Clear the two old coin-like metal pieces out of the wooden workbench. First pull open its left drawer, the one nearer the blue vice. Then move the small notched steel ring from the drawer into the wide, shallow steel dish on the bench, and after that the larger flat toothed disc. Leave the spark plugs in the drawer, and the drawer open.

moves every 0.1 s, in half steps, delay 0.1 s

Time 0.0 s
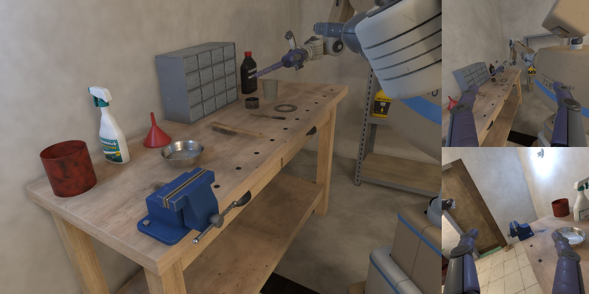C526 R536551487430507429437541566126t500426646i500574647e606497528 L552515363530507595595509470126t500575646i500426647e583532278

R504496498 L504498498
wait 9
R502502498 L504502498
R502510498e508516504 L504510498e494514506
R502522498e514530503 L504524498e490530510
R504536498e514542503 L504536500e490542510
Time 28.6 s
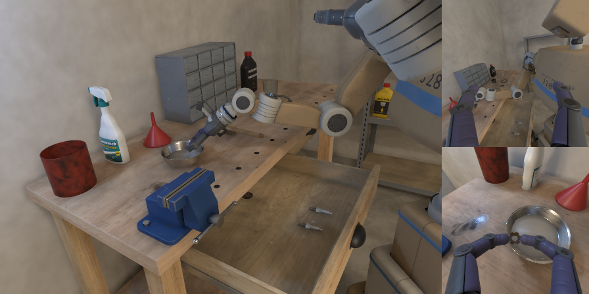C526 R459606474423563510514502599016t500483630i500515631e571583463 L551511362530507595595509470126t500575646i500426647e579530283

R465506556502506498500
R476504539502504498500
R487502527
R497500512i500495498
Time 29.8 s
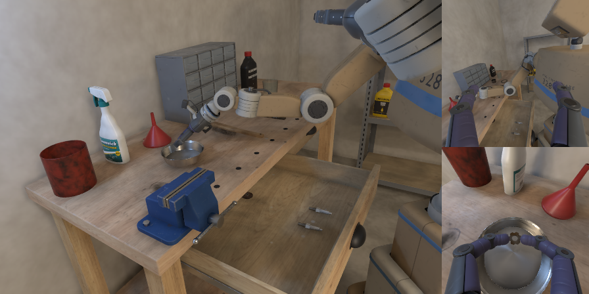C526 R451608484424564513518501598016t500483630i500515631e563576466 L552511362530507595595509470126t500575646i500426647e579530283

R480532501
R486534501
R492532500
R498526500
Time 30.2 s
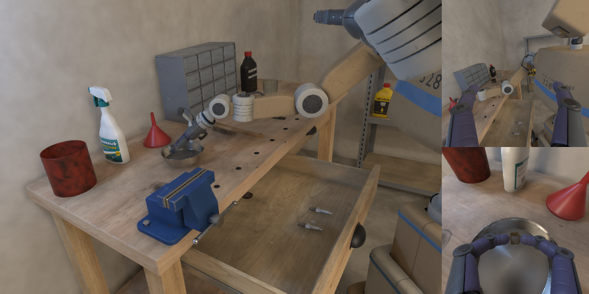C526 R447616484424564513517500599016t500483630i500515631e559572467 L551511362530507595595509470126t500575646i500426647e579530283

R502518500
R504512500
R504506500
hold
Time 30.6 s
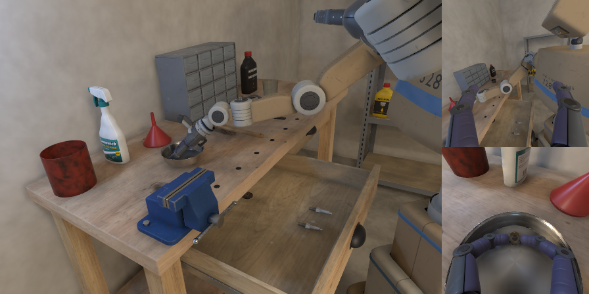C526 R446620484424564513517500599016t500483630i500515631e558570467 L551511362530507595595509470126t500575646i500426647e579530283

hold
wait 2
R506496500
R508494498
hold
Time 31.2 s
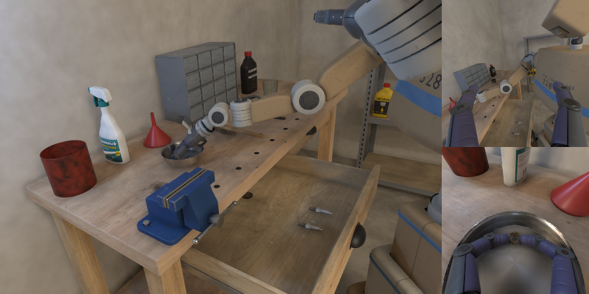C526 R446620484424564513517500599016t500483630i500515631e558571467 L551511362530507595595509470126t500575646i500426647e579530283

hold
hold
Rt500502499i500497499
Rt500501500i500499500
R504494500t500499500i500501500
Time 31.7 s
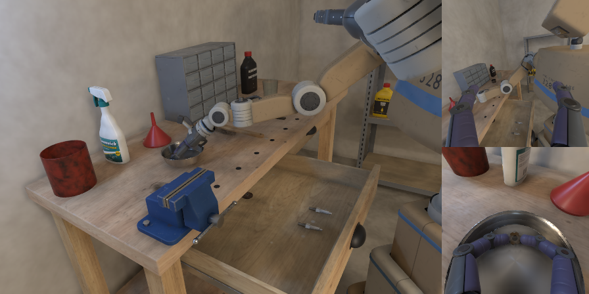C526 R447620483424564513517500599016t500483630i500516631e558571467 L551511362530507595595509470126t500575646i500426647e579530283

Rt500496500i500503500
Rt500494500i500506500
Rt500485501i500517500
Rt500484508i500527515
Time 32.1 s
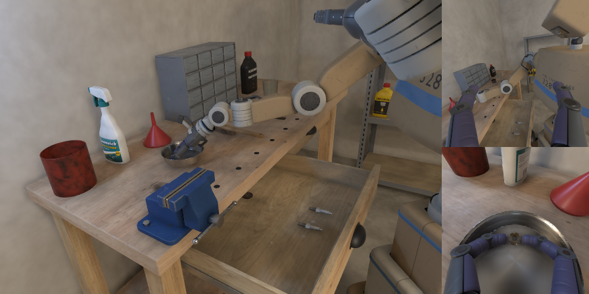C526 R447620483424564513517500599029t500476631i500522631e558571467 L551511362530507595595509470126t500575646i500426647e579530283

Rt500471515i500533515
Rt500467514i500538512
Rt500459507i500540503 L504498502
Rt500457498i500544497
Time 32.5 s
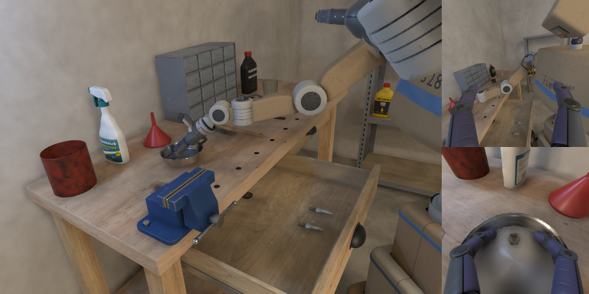C526 R447618484423563513517500599070t500455648i500542649e559571467 L552511362530507595595509470126t500575646i500426647e579530284

Rt500457493i500544493
R500516498t500454487i500550487
Rt500451484i500555484
Rt500450481i500561477
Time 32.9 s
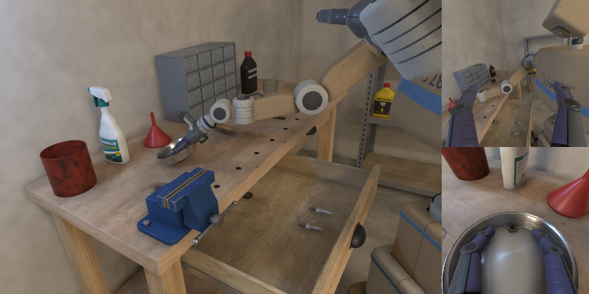C526 R448617484424563513517500599068t500453653i500538656e559571467 L552511362530507595595509470126t500575646i500426647e579529284

Rt500448479i500566472
Rt500446475i500571467
R498514500t500445473i500573464
R498504500t500447472
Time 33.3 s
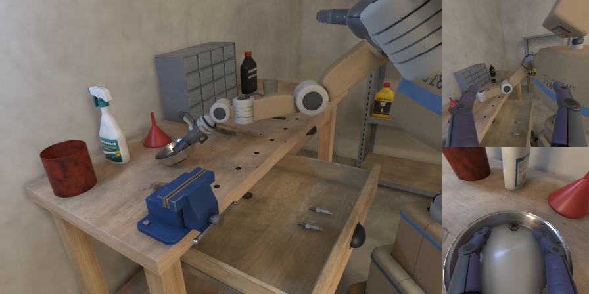C526 R447616483424563513516500599077t500447651i500540655e559571467 L552511362530507595595509470126t500575646i500426647e579529284

R502486500i500572464
R510468496502498500500t500450475
R528450489506496502500t500455476e528532499
R545440478508492504500e542544500
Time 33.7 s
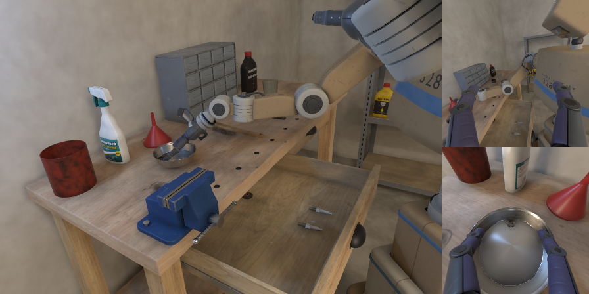C526 R449611483423563513516498599113t500430647i500559653e562575466 L551511362530507595595509470126t500575646i500426647e579530284

R569446469512488505500t500465479i500549470
R586452462514484507500t500514510i500486509
R600466459514480507500t500526518i500474518
R604480459512480505500t500526517i500475516
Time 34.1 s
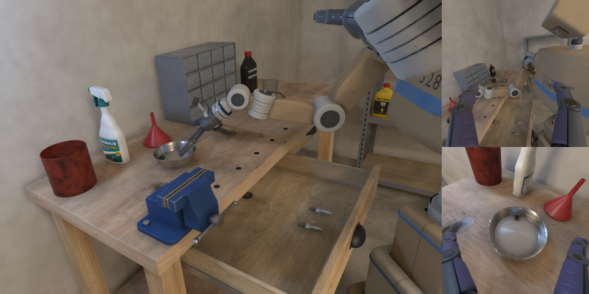C526 R465601476419558510505490599126t500410638i500590639e577588466 L552511362530507595595509470126t500575646i500426647e579530284

R604492459512482503500t500515508i500486507
R606498459510482502500i500494501e592536500
R604504459508482500500i500499499e592530494
R606510461506482500500t500501500e595524484
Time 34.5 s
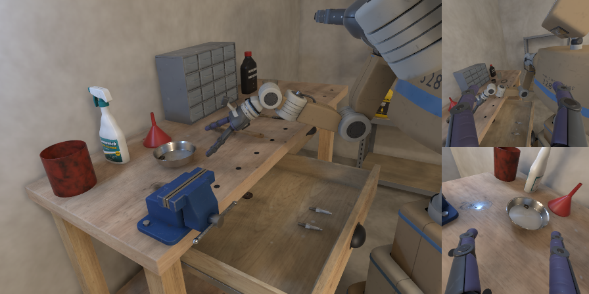C526 R486601468418556504493483598126t500425646i500572648e597596466 L552511362530507595595509469126t500575646i500426647e579530284

R606516463504482500500e597518471
R604520465502482498500e597510467
R602526465502482496500e593502476
R601530467500484496500e594496492
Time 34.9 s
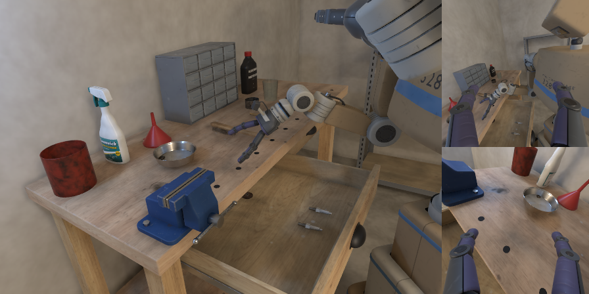C526 R507605461418557496481480596126t500425646i500574647e617598461 L552511362530507595595509470126t500575646i500426647e579530284

R601536469498484496500
R601542469496484494500
R597548471496484494500
R595554474494484494500
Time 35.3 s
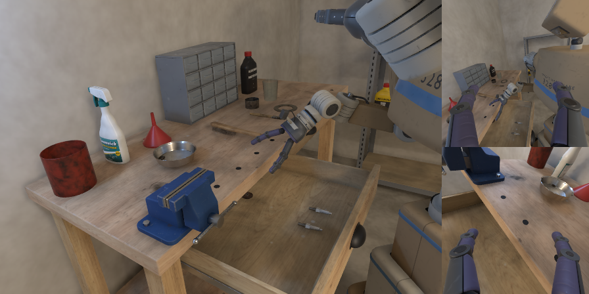C526 R527613455421560486471483594126t500425646i500574647e638595463 L552511362530507595595509470126t500575646i500426647e579530284

R591562480490486494500
R584570488488486495500
R562582501484490499500
R541592514480492503500
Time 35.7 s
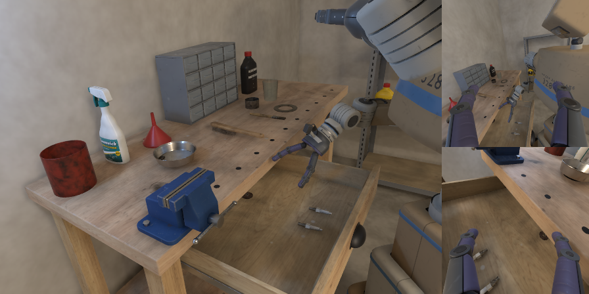C526 R545631453424559473462493592126t500425646i500574647e653587467 L552511362530507595595509470126t500575646i500426647e579530284

R505594530478496507500
R474586541479500513500
R450572548481502517500
R444560549483504519500
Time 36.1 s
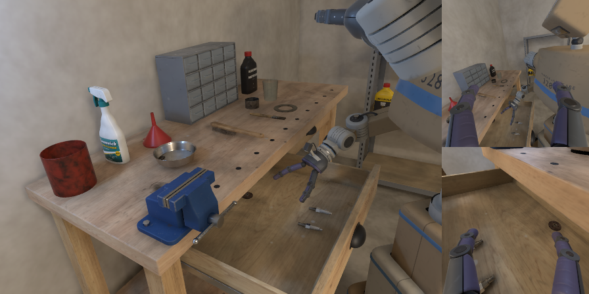C526 R540646459420549465461502592126t500425646i500574647e646590474 L552511362530507595595509470126t500575646i500426647e579530284

R446546543487504517500
R457530532491504512500
R469518521494504510500
R481510513496504506500
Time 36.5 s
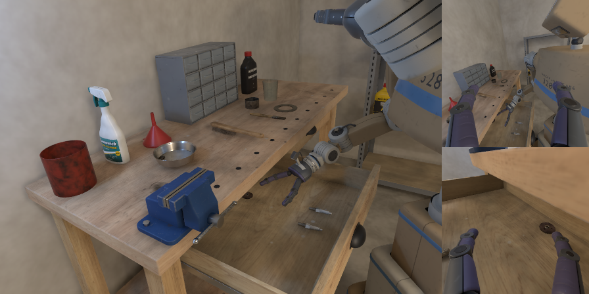C526 R530653466415538464463506593126t500425646i500574647e633594479 L552511362530507595595509470126t500575646i500426647e579530284

R492504506
hold
hold
hold
hold
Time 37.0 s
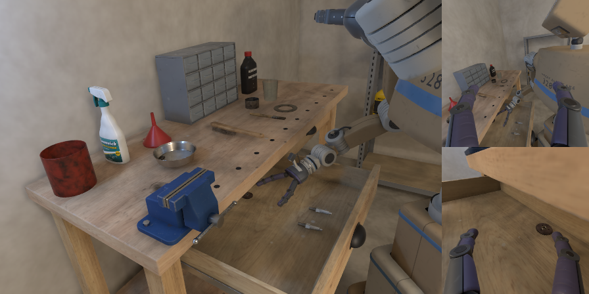C526 R528654467414537464464506593126t500425646i500574647e632595479 L552511362530507595595509470126t500575646i500426647e579530284

hold
R500500498
hold
R500500500
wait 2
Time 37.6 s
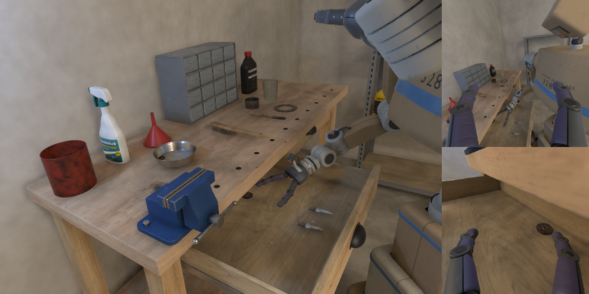C526 R528655467414537464464506593126t500425646i500574647e631595479 L552511362530507595595509470126t500575646i500426647e579530284

R494496496
R484498493
R471500487
R465504484
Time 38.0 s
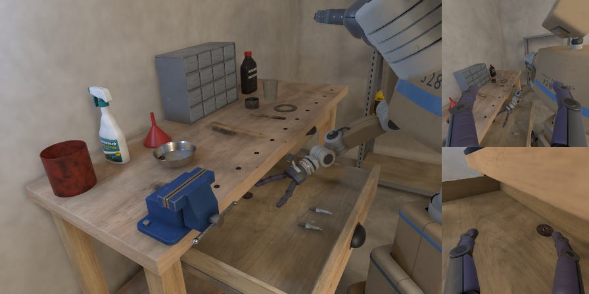C526 R525655466414537464464506593126t500425646i500574647e628595479 L552511362530507595595509470126t500575646i500426647e579530284

R465508484
R473510485
R482512491
R490514494
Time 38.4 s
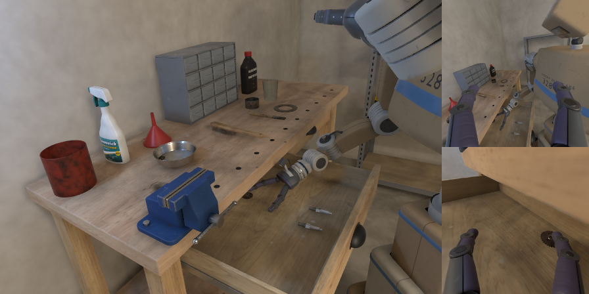C526 R519657463414537464464506593126t500425646i500574647e622597477 L552511362530507595595509470126t500575646i500426647e579530284

R496512498
R498506498
hold
hold
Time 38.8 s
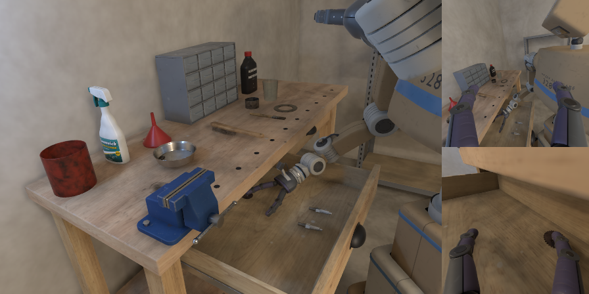C526 R518659462414537464464506593126t500425646i500574647e619597477 L552511362530507595595509470126t500575646i500426647e579530284

hold
R504498498
R506498496
R512500489
R517500483
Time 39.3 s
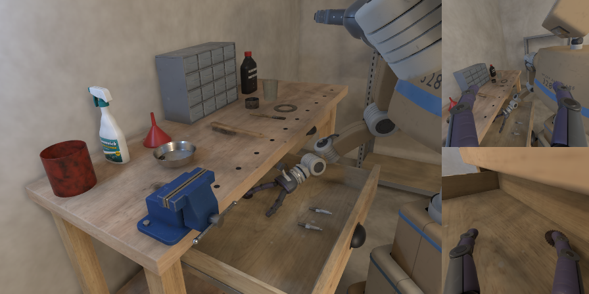C526 R519660461414537464464506593126t500425646i500574647e620597477 L552511362530507595595509470126t500575646i500426647e579530284

R523498477
R527496469
R532498464
R534500460
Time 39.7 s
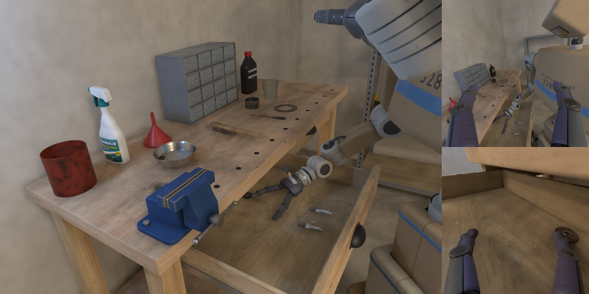C526 R525660455414537464464506593126t500425646i500574647e626597472 L552511362530507595595509470126t500575646i500426647e579530284

R534500462
R534498460
R530498467
R525500473
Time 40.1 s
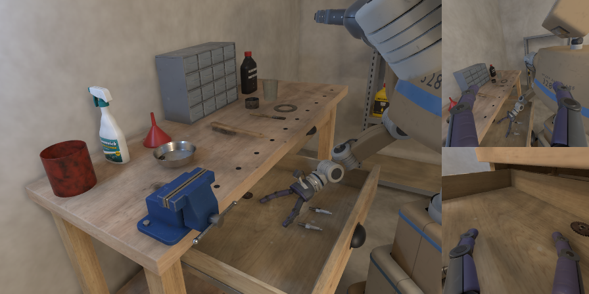C526 R531660448414537464464506593126t500425646i500574647e632596467 L552511362530507595595509470126t500575646i500426647e579530284

R519500479
R513498487
R508498494
R504498498
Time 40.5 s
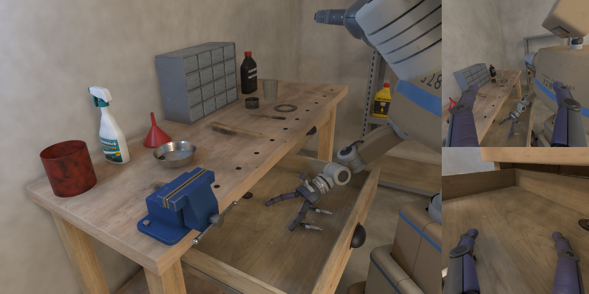C526 R533661445414537464464506593126t500425646i500574647e634596465 L552511362530507595595509470126t500575646i500426647e579530284

hold
hold
R494494508
R487490519
R474486533
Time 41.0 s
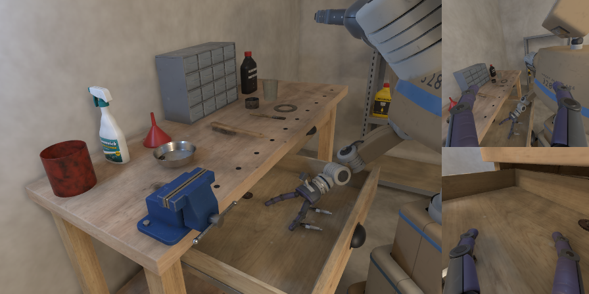C526 R532660446414537464464506593126t500425646i500574647e634596466 L552511362530507595595509470126t500575646i500426647e579530284

R464484546
R458486552
R460490548
R466496542
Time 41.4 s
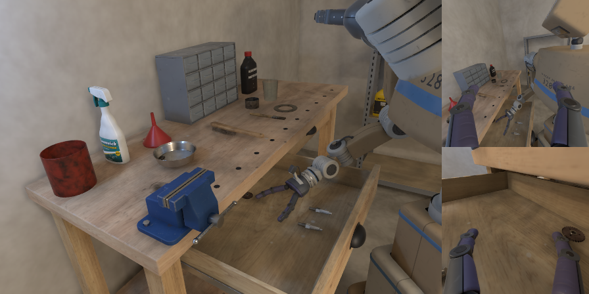C526 R524658455414537464464506593126t500425646i500574647e627597472 L552511362530507595595509470126t500575646i500426647e579530284

R474500537
R479506527
R485510519
R492510510
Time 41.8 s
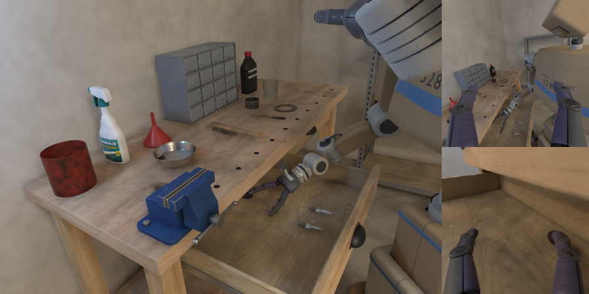C526 R519659461414537464464506593126t500425646i500574647e621597476 L552511362530507595595509470126t500575646i500426647e579530284

R498506506
R502504500500500500500
hold
hold
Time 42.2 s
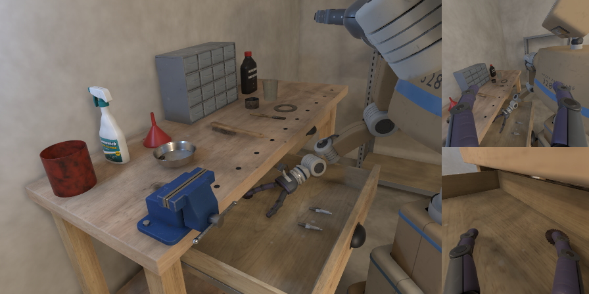C526 R518660462414537464464506593126t500425646i500574647e619597477 L552511362530507595595509470126t500575646i500426647e579530284

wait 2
R506500496
R510500492i500499500
R513500487
R517500483
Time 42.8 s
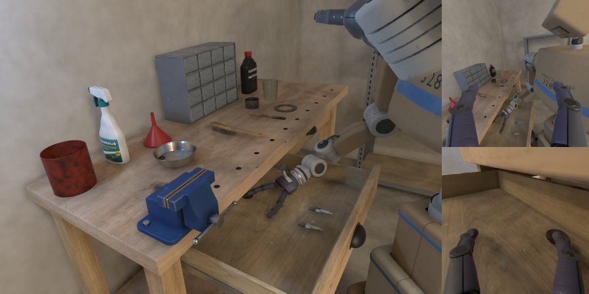C526 R519660461414537464464506593126t500425646i500575646e621597476 L552511362530507595595509470126t500575646i500426647e579530284

R521500477
R527500471
R530500467i500497501
R534500464
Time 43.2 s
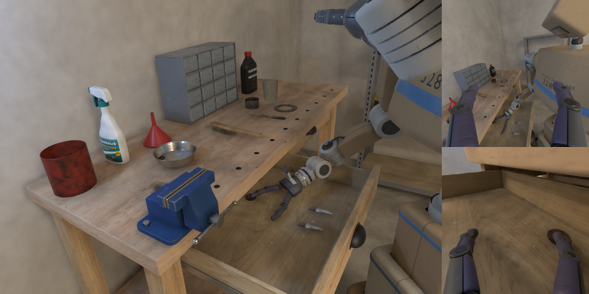C526 R523660457414537464464505593126t500425646i500576646e625597473 L552511362530507595595509470126t500575646i500426647e579530284

R534500462
R534500462i500497501
R530500467i500496501
R527500471
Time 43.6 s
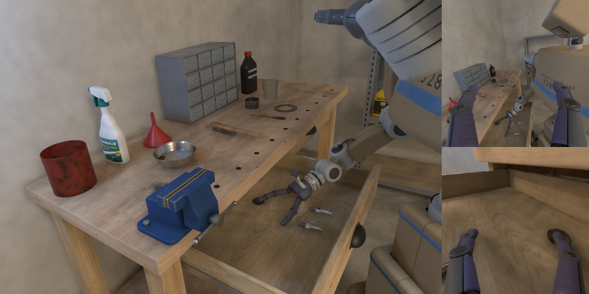C526 R529660449414537464464505593126t500425646i500575646e631596468 L552511362530507595595509470126t500575646i500426647e579530284

R523500475i500496502
R517500481
R513500487
R510500492
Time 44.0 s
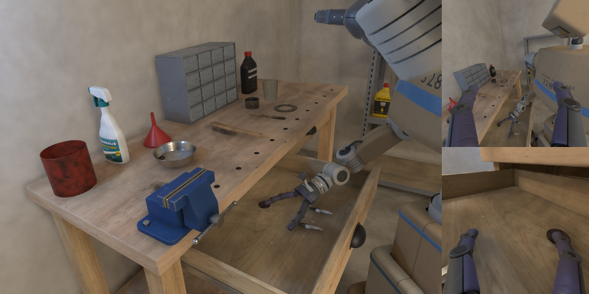C526 R533660445414537465464505593126t500425646i500574646e634596465 L552511362530507595595509470126t500575646i500426647e579530284

hold
hold
hold
hold
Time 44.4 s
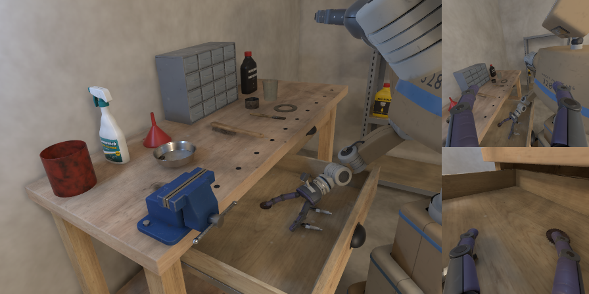C526 R534660445414537465464505593126t500425646i500573647e634596465 L552511362530507595595509470126t500575646i500426647e579530284

hold
R502492500t500512500i500488500
R504488498
R506482498498500498500t500511499i500490499
R506478500500502496500t500507499i500491499
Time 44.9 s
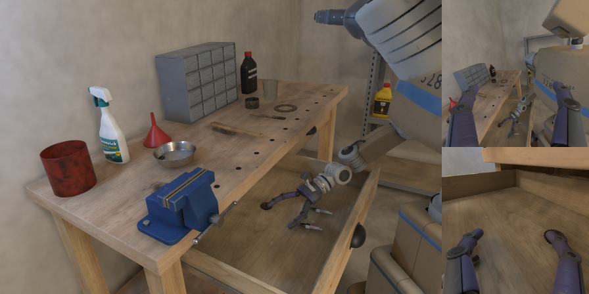C526 R534659444414537464464506593108t500437646i500562647e636595465 L552511362530507595595509470126t500575646i500426647e579530284

R504476506502502494500t500506500i500490500
R503476512504504494500t500506500i500489500
R499478516504504492500t500506500i500488500
R497482516504506490500t500507500i500489497
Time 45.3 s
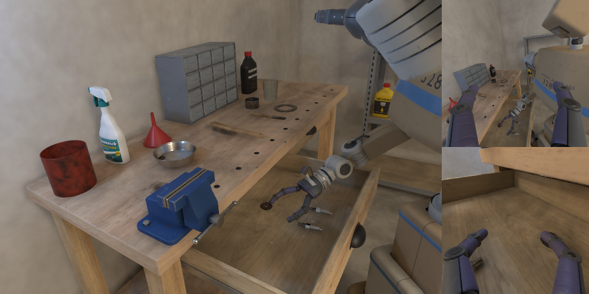C526 R534655446416542467466506594088t500445646i500550647e640594463 L552511362530507595595509470126t500575646i500426647e579530284

R495486518504506490500t500507500i500489492
R497488518506504490500t500508500i500488486
R495490518506504490500t500508498i500489487
R495490518504504490500t500508494i500496493
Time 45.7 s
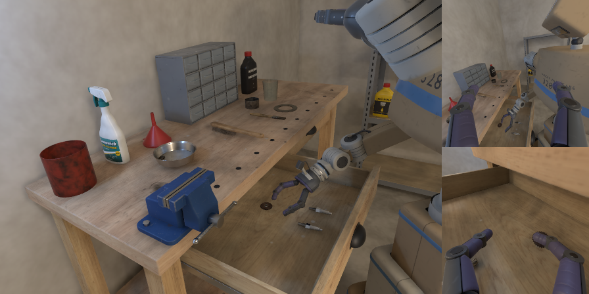C526 R533653450418550472470505595063t500454646i500534635e641594463 L552511362530507595595509470126t500575646i500426647e579530284

R493492518504504492500t500508492i500497496
R493492518506504490500t500510489
R493492518506506490500t500509492i500499499
R495492520504506490500t500505500i500495498
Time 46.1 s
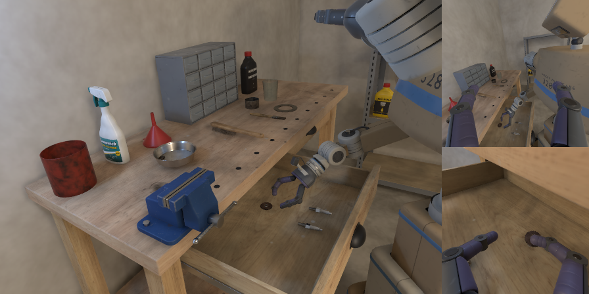C526 R531651454421557477474504596047t500467634i500531631e640594463 L552511362530507595595509470126t500575646i500426647e579530284

R495494520504504490500t500499500i500500499
R493494520504504490500t500500496
R491494520506504490500t500501496i500501500
R493496520506504490500t500501500i500496499
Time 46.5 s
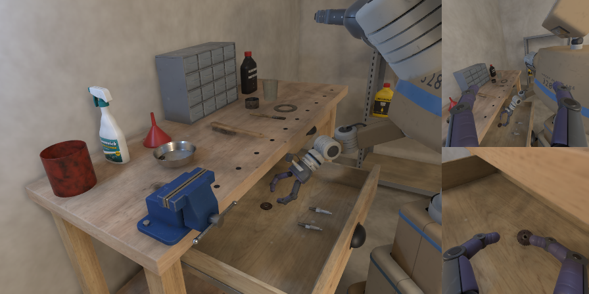C526 R530651458425563480477503597047t500467632i500530630e638595464 L552511362530507595595509470126t500575646i500426647e579530284

R493496518504504490500t500501498i500501500
R493496516504504492500t500501499i500498500
R495496514504502492500t500501498i500502501
R497496512502502494500t500500499
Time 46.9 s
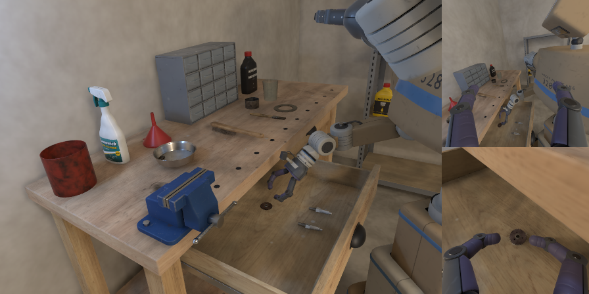C526 R528651462429568484479501598044t500468631i500529630e635596465 L552511362530507595595509470126t500575646i500426647e579530284

R496496510500502496500
R498498506
R500498502502500498500i500501500
R502498502
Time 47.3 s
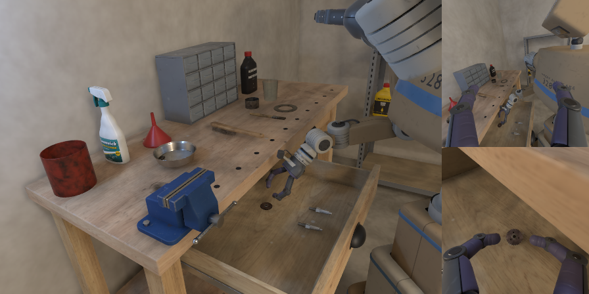C526 R527651463430570485480501598045t500468630i500530630e634596465 L552511362530507595595509470126t500575646i500426647e579530284

hold
hold
R498506498
R492514496
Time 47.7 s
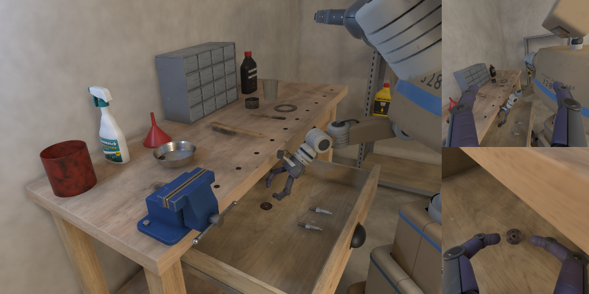C526 R527651463430570485480501598046t500468630i500531630e633596465 L552511362530507595595509470126t500575646i500426647e579530284

R486526495
R484534495500502502500
R488538495
R494534496
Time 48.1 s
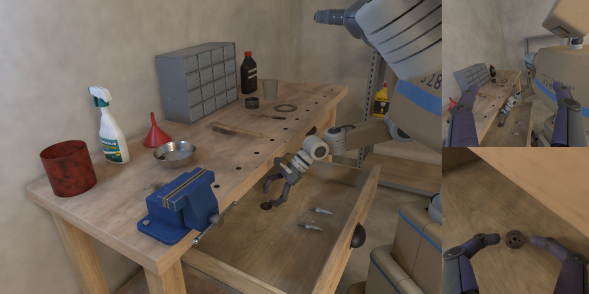C526 R524658461429569485480501598046t500468630i500531630e629597464 L552511362530507595595509470126t500575646i500426647e579530284

R498528500
R500522500
R500514500
R502508500
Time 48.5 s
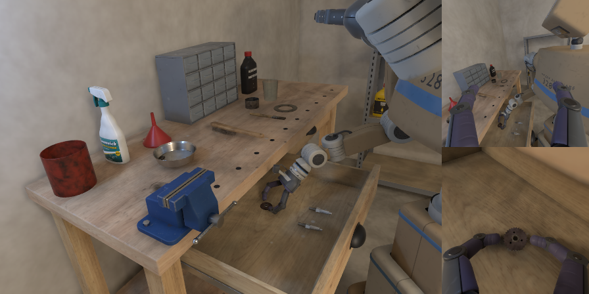C526 R523664461429569485480501598046t500468630i500531630e627597464 L552511362530507595595509470126t500575646i500426647e579530284

hold
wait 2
Rt500503500i500495500
hold
R502500502t500506500
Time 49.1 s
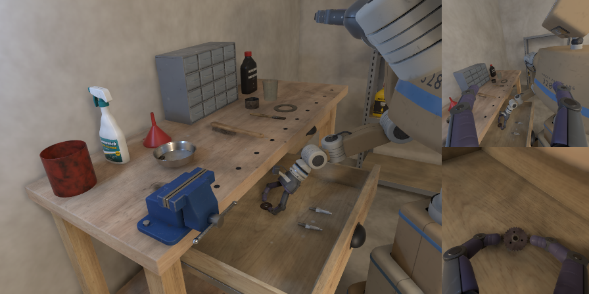C526 R523664461429569486481500598041t500471630i500528630e627597464 L552511362530507595595509470126t500575646i500426647e579530284

Rt500506500i500495500
R502498500
Rt500501500i500496500
Rt500499499i500498499
R502500500t500501498i500495498
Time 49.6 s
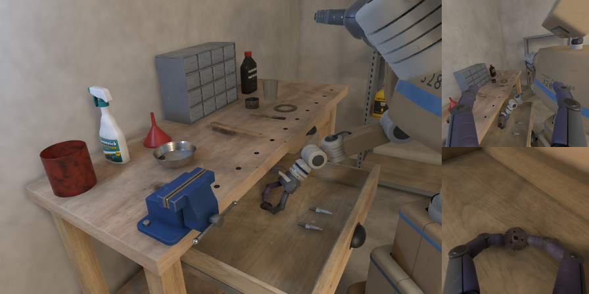C526 R523664461429569486481501598036t500474630i500526630e627597464 L552511362530507595595509470126t500575646i500426647e579530284

hold
Rt500503499i500496499
Rt500504499i500495499
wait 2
R502490500
R504482498500498500500
R510470492500496502500t500503500i500496499
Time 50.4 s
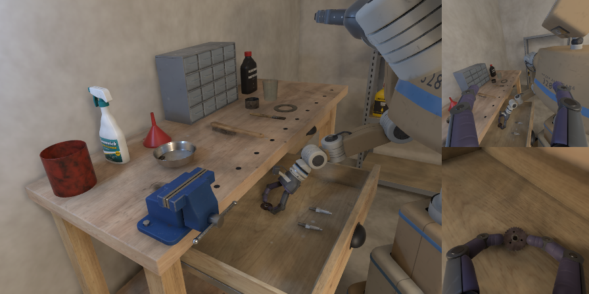C526 R524663461430570485480501598035t500474630i500526630e628597464 L552511362530507595595509470126t500575646i500426647e579530284

R517460485500496502500t500502500i500497499
R527448473500492504500
R532440460500490506500
R534430450502486508500
